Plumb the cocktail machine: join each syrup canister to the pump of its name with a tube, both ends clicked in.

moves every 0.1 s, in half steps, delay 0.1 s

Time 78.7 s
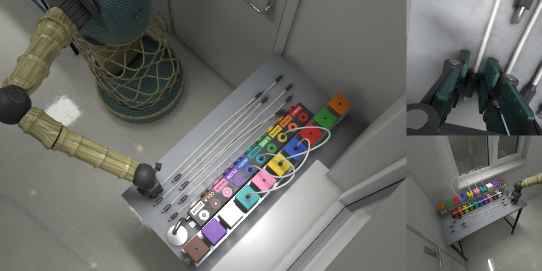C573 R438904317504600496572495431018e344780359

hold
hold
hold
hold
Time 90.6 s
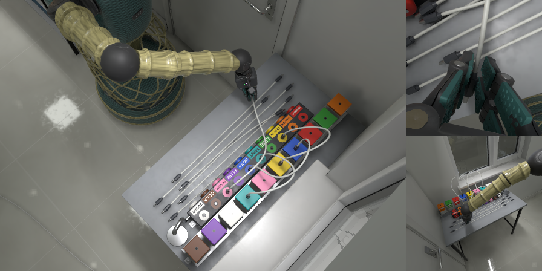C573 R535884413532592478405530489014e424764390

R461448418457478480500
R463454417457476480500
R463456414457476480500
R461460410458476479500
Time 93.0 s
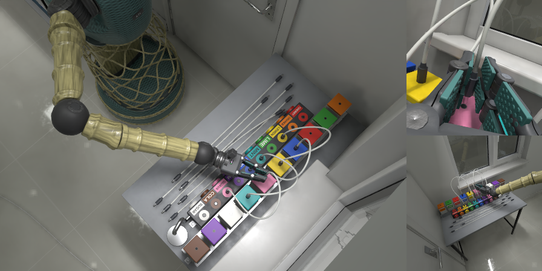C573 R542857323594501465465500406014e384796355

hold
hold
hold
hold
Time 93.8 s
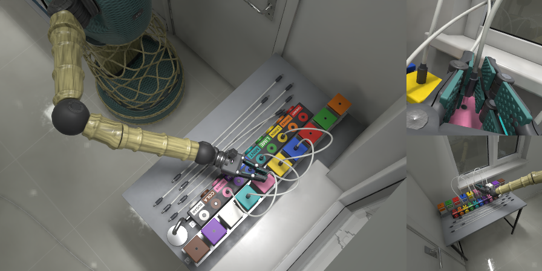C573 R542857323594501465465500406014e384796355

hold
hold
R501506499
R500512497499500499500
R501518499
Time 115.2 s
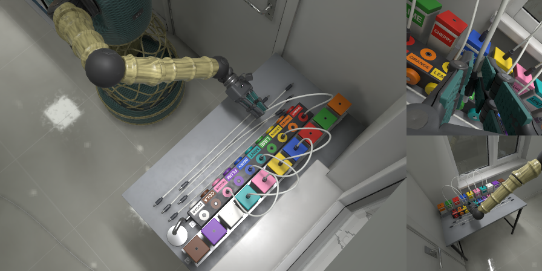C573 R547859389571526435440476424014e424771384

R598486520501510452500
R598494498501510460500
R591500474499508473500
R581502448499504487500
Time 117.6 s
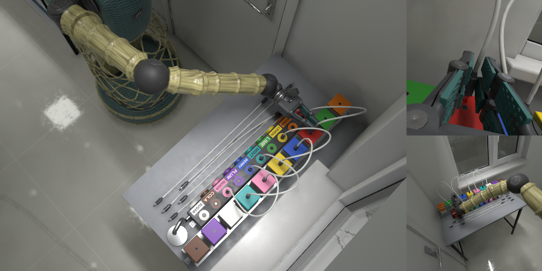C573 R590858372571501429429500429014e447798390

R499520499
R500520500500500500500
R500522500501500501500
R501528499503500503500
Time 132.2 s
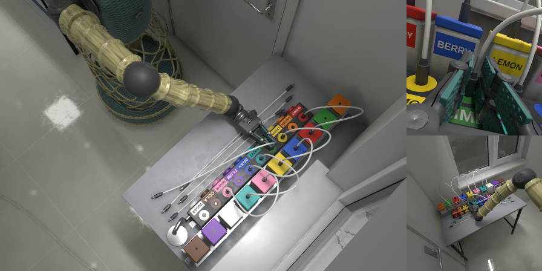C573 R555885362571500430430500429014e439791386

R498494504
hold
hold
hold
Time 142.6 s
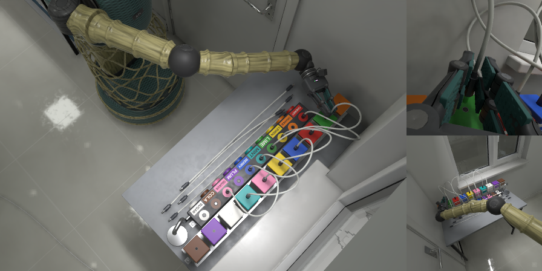C573 R607857388541500409409500459014e471819418

R492520497
R496520498
R499522501
R500524500501500501500
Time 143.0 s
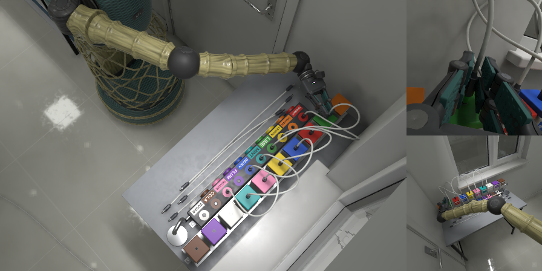C573 R606861387541500409409501459014e471821417

R501528499504500502500
R501534499506500503500
R501538499
R501544499507500504500
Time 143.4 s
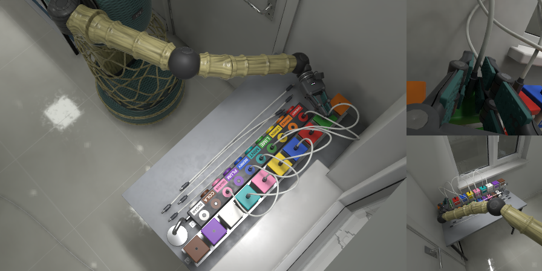C573 R606863387541500409409501459014e471824417

R501538499
R501534499
R501518499504500504500
R500502500501500501500
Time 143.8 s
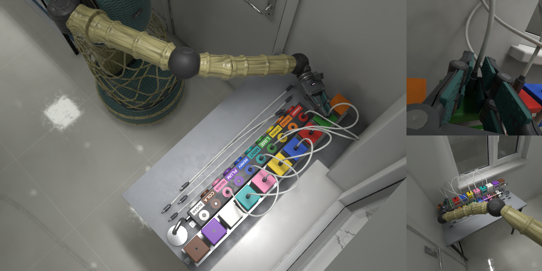C573 R606864387541499409409501459014e471824417

R500498500
hold
hold
hold
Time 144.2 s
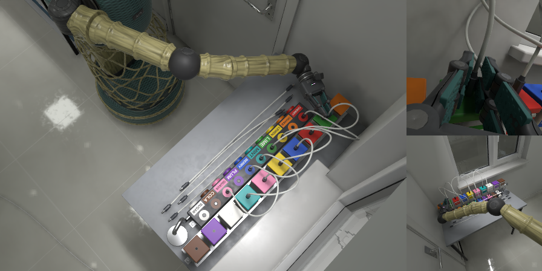C573 R606864387541500409409501459014e471823417

R500498500500500500510
R500498500500500500508
R499498501
hold
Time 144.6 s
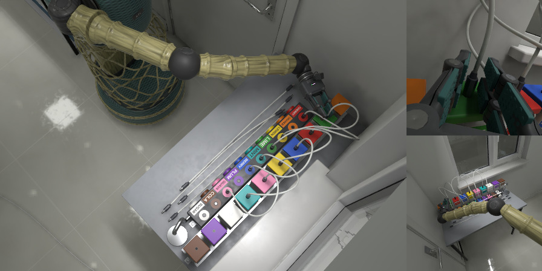C573 R606863387541500409409501459022e471823417

hold
hold
R498500504
R490500521
R482500542
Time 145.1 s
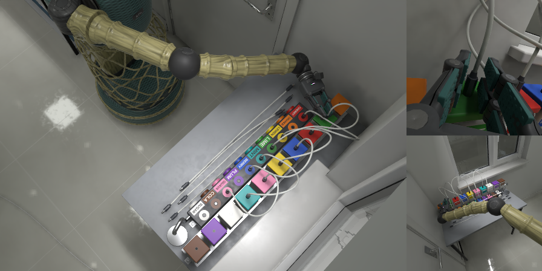C573 R605863389541500409409501459022e471822417

R471500566
R464500584
R458500592
R461498587501500499500
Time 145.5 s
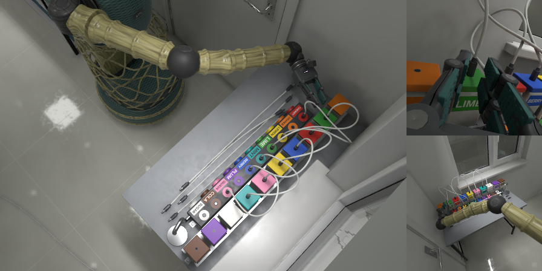C573 R598863405542500409409501458022e470817416

R471500563509490492500
R483502538519478485500
R488502519526470481500
R490502518530464480500e448484425
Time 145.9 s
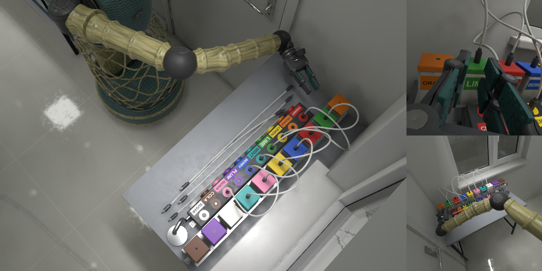C573 R593864415554506416416514447022e465813409

R490502521533460480500e443484422
R488504522533458483500
R487506521534456487500
R488508519536456491500
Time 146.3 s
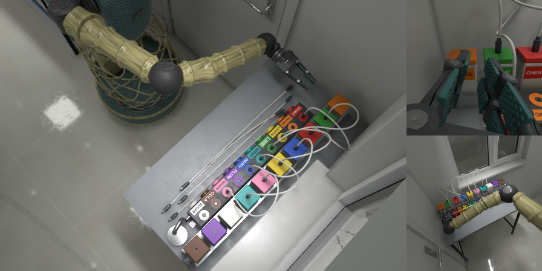C573 R590865420577516439438538431022e453812393

R488510519536456494500
R487512518537458498500
R485514517538458505500
R487514515538460511500
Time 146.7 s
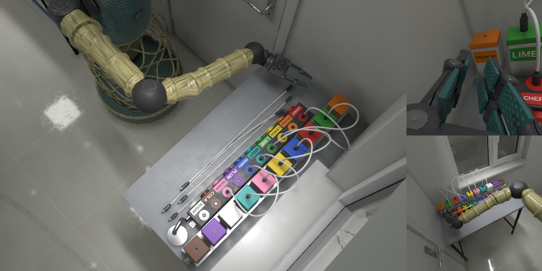C573 R588868425591528470459558429022e439815378

R485520514539470521500
R487522512540480531500e476436495
R488520511534492536500e501412521
R489518505530504538500e513406537
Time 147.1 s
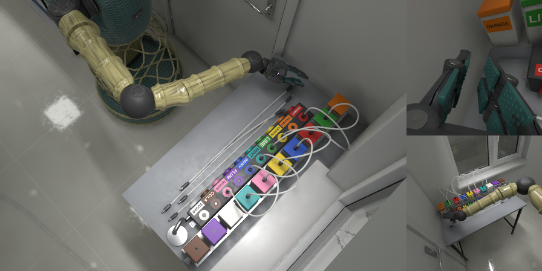C573 R585872427587550494457568441022e434805376

R490522504526516539500e527418549
R492522500524526540500
R490526504523532539500
R491526503520536539500
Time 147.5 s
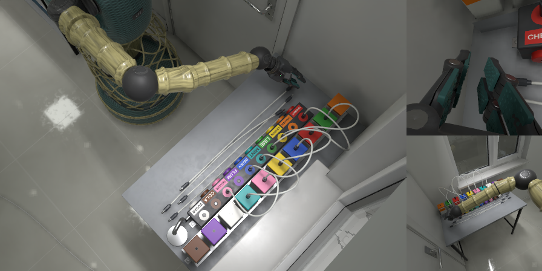C573 R583877427568572492431562463022e440793386

R493528501520538536500
R493526501520540533500
R491528503519542532500
R493524501518544530500
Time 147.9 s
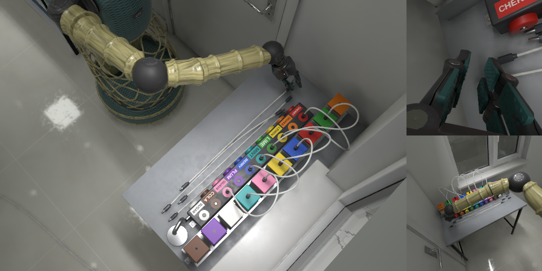C573 R581883427545588488411545495022e448795392

R496526504518546527500
R497526503518546525500
R496526501516546523500
R496524501515548522500
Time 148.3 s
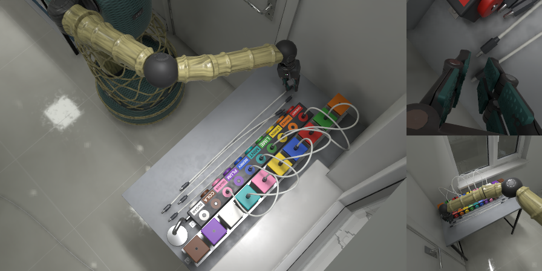C573 R580888428523597489409526531022e455800399

R496526501514548520500
R497524503515548519500
R497522503514544515500
R498516504511536512500
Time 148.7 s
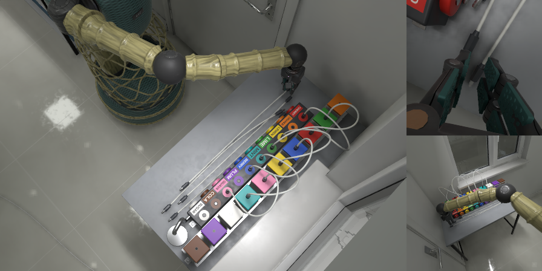C573 R579893429507600494423509563022e461807405

R499510501505522506500
R500504503501508501500
R500500500500502500500
hold
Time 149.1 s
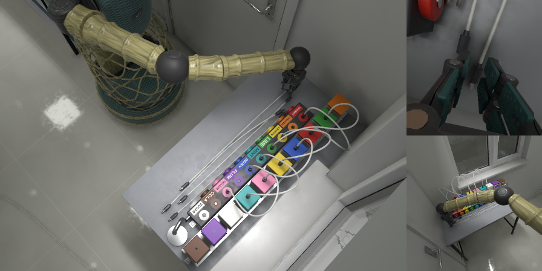C573 R579895429504600497430505571022e462808406

hold
R494514505496500496500
R488534514490504490500
R490542512492504491500
R497538506
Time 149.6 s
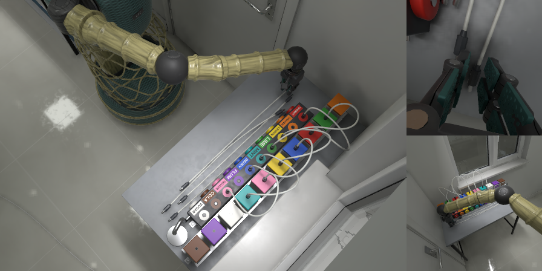C573 R578900431508599492431512572022e461808405

R501528499
R501516499
R500504500
hold
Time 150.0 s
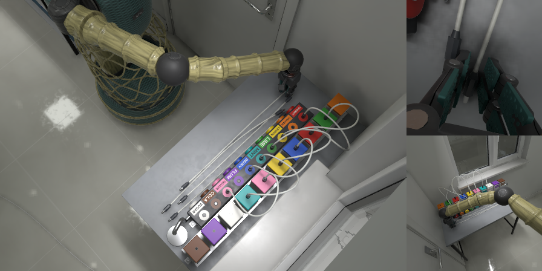C573 R578904430508599492432512572022e462810405

R500500500499500501478
hold
hold
hold
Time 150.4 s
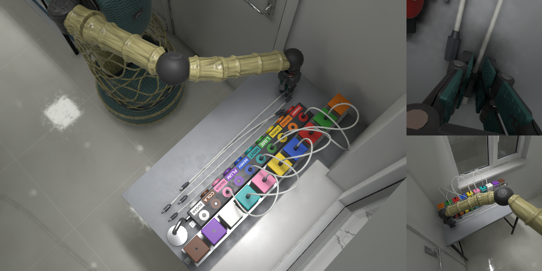C573 R578905431508599491431512572014e462810405

hold
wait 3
R500498503
hold
hold
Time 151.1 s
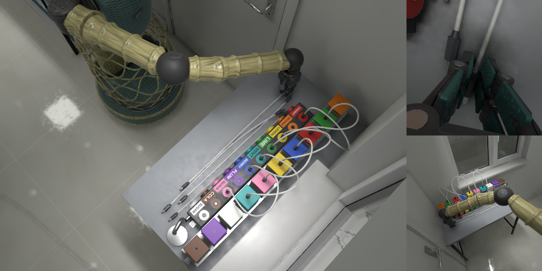C573 R578904431508599491431512572014e462810406

R500500500
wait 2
R500492500
R499482499
R497472494494490503500
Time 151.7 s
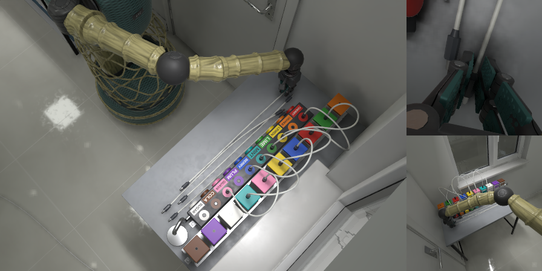C573 R578903431508599491431512572014e462809405

R496466493487476507500
R496462493480464511500
R495460491477456511500
R493462487477452511500
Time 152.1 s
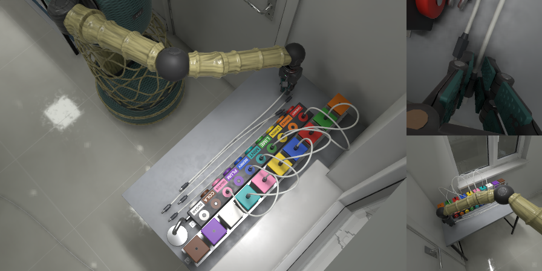C573 R577896429505598482418515555014e463803409

R491464484476452509500
R491466481474452508500
R491466481474450505500
R489466480474450502500
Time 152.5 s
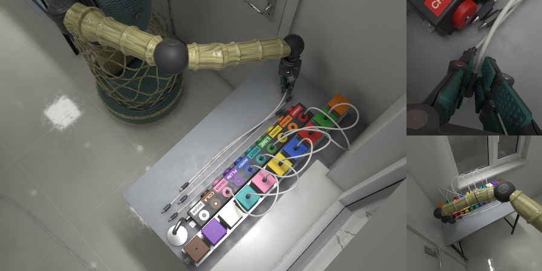C573 R575889425509594467403516520014e461794410

R486468477475452499500
R485472476475454496500
R485474473475454494500
R485476470472456491500
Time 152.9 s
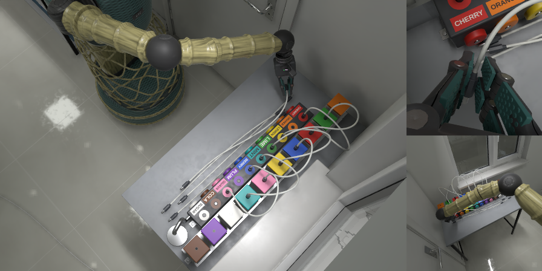C573 R572882420524586455403517481014e454784406

R485478470469458485500
R484482471467462482500
R484484468464466479500
R485486467461472476500
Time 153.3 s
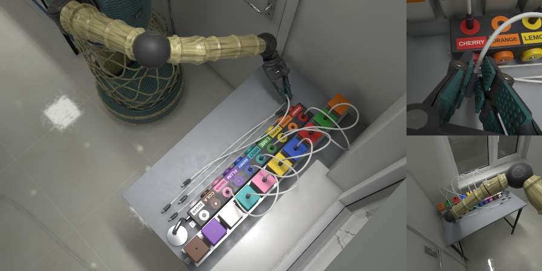C573 R569878413551567446418519446014e446774404

R485488464458478473500
R487492463454484472500
R490496463454490472500
R493500463453496473500
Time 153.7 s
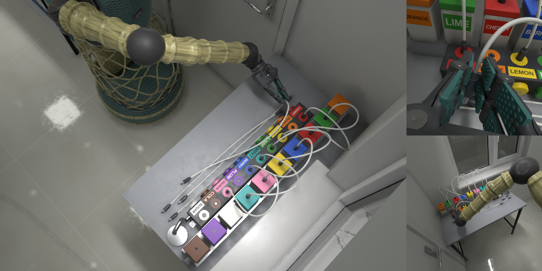C573 R566876406567541438428515432014e446773404

R497502462451500475500
R504506463454502477500
R512512466462504483500
R529510458475504491500e538542522
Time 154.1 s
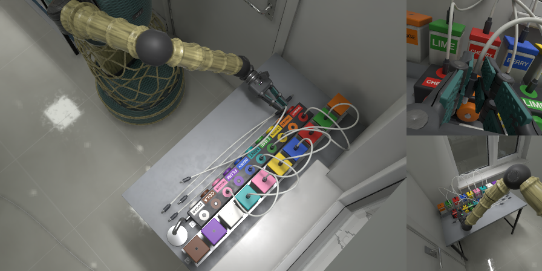C573 R567877397572504431431502428014e454781408

R550506448e524536511
R552500448497502500500e513528499
R542500457e507522496
R525498474
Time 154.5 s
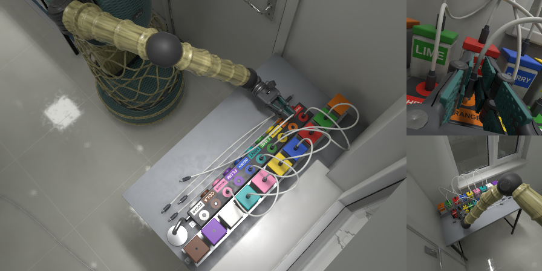C573 R576878387571499429429499429014e458788409

hold
hold
hold
hold
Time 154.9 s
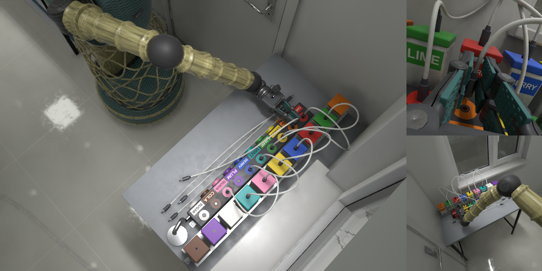C573 R578878385571500430430499429014e458788409

hold
R499508496499500499500
R499516493
R499520493
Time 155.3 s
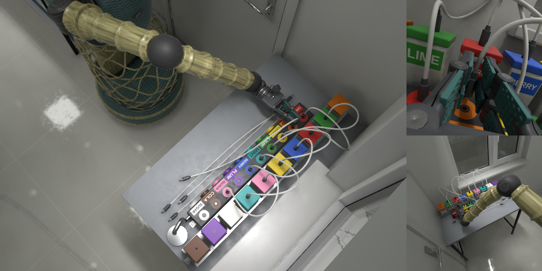C573 R577879385571499430430499429014e458790409

R500516497
R499518501
R500524500501500501500
R501530499503500503500
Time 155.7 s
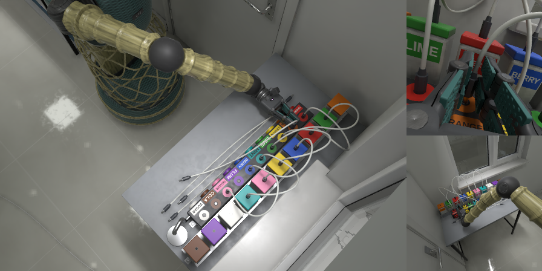C573 R577882384571498430430500429014e459793408

R501534499504500504500
R501538499
R501544499505500506500
R503544497
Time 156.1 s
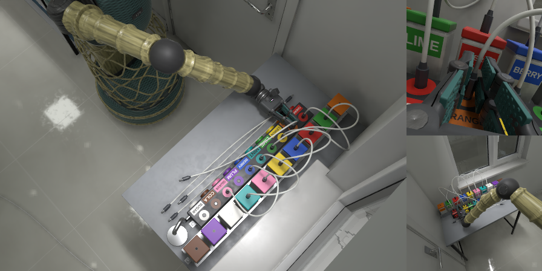C573 R577885384571499429429500429014e460795408

R501532499
R501516499503500506500e501496504
R500500500500500503500e498486507
R500496500e498488504
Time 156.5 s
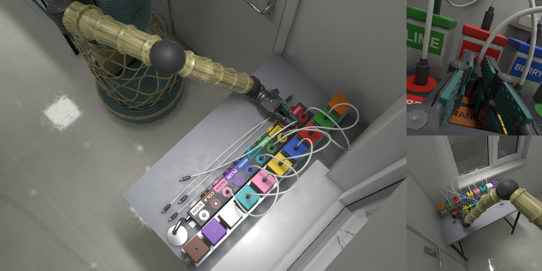C573 R577885384571498429429500429014e460794408

hold
R500496500500500500500
hold
R500496500500500500510
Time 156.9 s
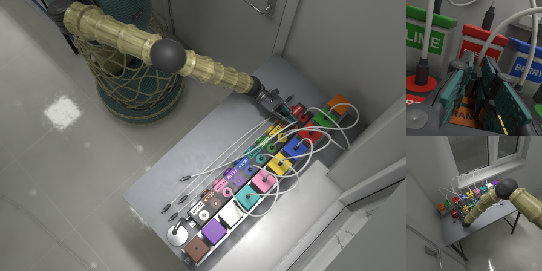C573 R577885384571499429429500429014e460794408

R500496500500500500508
R499496501
hold
hold
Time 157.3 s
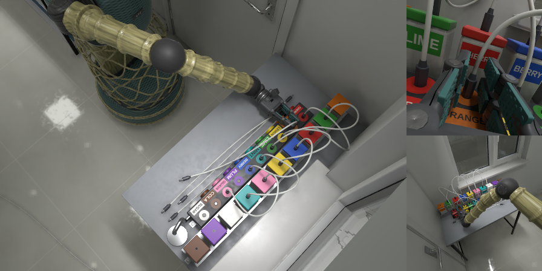C573 R577884384571499429429500429022e459793408

hold
R496500504
R485500517
R472500529
R455500545
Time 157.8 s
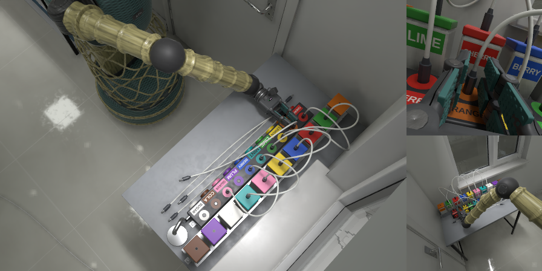C573 R574884388571499430430500429022e459792408

R439500552499500501500e493472507
R423500532498502516500e480448505
R409496500501506533500e463430496
R405494472503510544500e447414490
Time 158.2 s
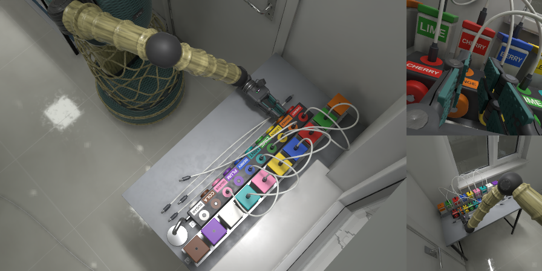C573 R558884394570507428429491430022e454781409

R405494455504510551500e439412488
R408494449507508554500e432412490
R410494445511508555500e429414492
R410494442515506554500e428420494
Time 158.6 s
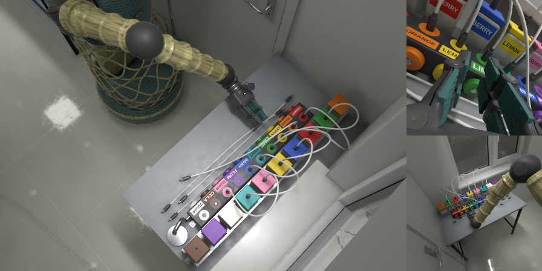C573 R539883384557534426433468433022e441764406

R411494441518502554500e427424495
R411496441521498552500e428430497
R411498441523492550500
R413498440524486549500
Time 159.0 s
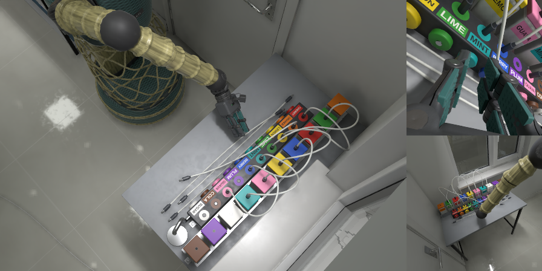C573 R520882371540563433449455427022e426749405

R415500440527482546500e449446518
R428500447524480537500e461456520
R439498456520480527500
R443500457518478525500
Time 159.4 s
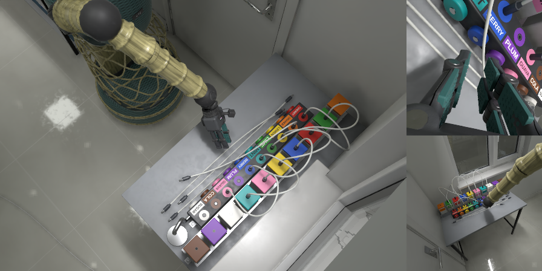C573 R504882360529582450473457414022e415741406

R442504456516476523500
R442504456516474523500
R440504454516470523500
R433510450516464523500
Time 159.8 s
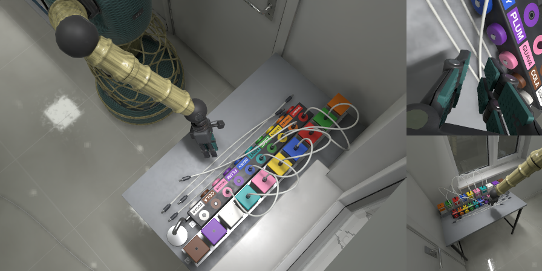C573 R491883351522591465497465406022e396745389

R427516446515460524500
R424524443512456524500
R428534447512454524500
R447544462509460521500
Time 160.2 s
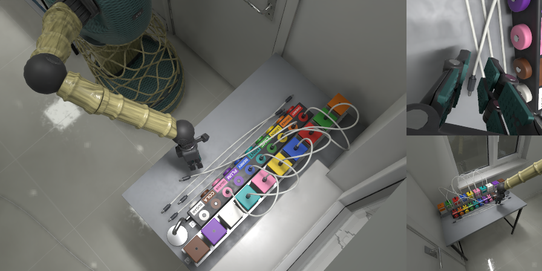C573 R476888339513597481532477408022e373761370

R469544479505470517500
R489528494501482510500
R499506499
hold
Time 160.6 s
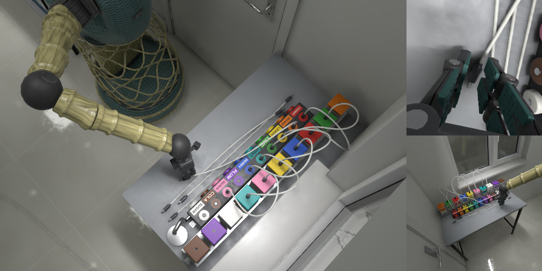C573 R471895336508599485547483413022e372767365

hold
hold
hold
hold
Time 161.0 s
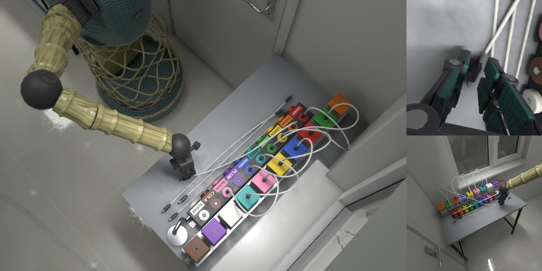C573 R471894336508598485546483413022e372767366

R503500503
hold
hold
hold
R502504496499508499500
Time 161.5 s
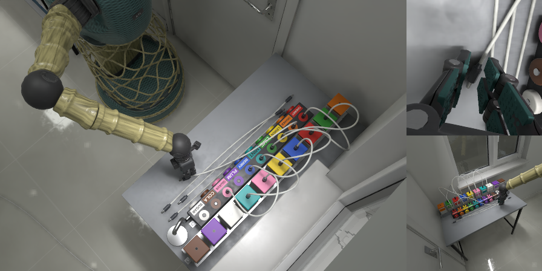C573 R472895336508598485546483413022e372767366

R505508490497516497500
R506512489496518498500
R507512490496516498500e529492511
R506514495497510500500
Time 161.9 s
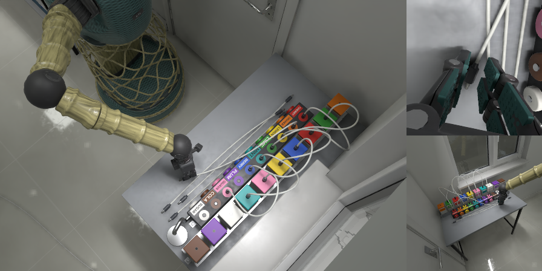C573 R473897334507598482537480409022e377766367

R503518494
R500526494
R502528493
R502522496
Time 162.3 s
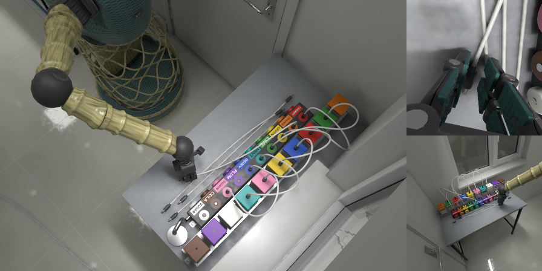C573 R473901332507598481534480408022e380768366

R503512500
R501504501
hold
hold
